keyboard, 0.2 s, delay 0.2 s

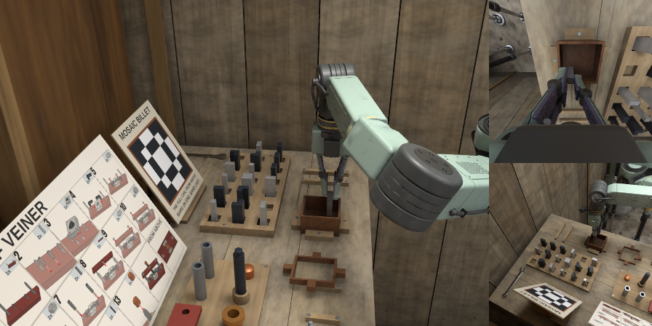R 164 588 950, 0 100 0, -98 0 19, 11. Base. Camera 675, -2 48 88, 100 4 0

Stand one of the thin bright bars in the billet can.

> x11
